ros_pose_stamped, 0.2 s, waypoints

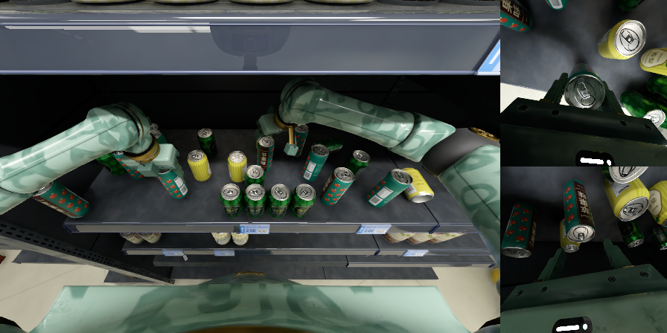R 516 -56 181, 52 25 -82, -42 91 1, 71. L 390 242 131, 21 0 -98, 3 -100 0, 57. Base. Head 0 50. Camera 89 0 525, 64 0 -77, 0 -100 0
right_pose: {position: {x: 0.5158, y: -0.0555, z: 0.1809}, orientation: {x: -0.204, y: 0.931, z: 0.068, w: 0.294}}
right_gripper: {position: 0.0713}
left_pose: {position: {x: 0.3903, y: 0.2419, z: 0.1312}, orientation: {x: 0.994, y: 0.014, z: 0.107, w: 0.000}}
left_gripper: {position: 0.0573}
base: {forward: 0.0000, left: 0.0000, turn_left: 0.000}
head: {pan: 0.001, tilt: 0.873}

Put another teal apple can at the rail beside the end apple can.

right_pose: {position: {x: 0.5156, y: -0.0558, z: 0.1804}, orientation: {x: -0.204, y: 0.931, z: 0.067, w: 0.295}}
left_pose: {position: {x: 0.3821, y: 0.2835, z: 0.1322}, orientation: {x: 0.981, y: 0.165, z: 0.103, w: -0.016}}
left_gripper: {position: 0.0471}
base: {forward: -0.0001, left: 0.0001, turn_left: 0.000}
head: {pan: -0.002, tilt: 0.872}
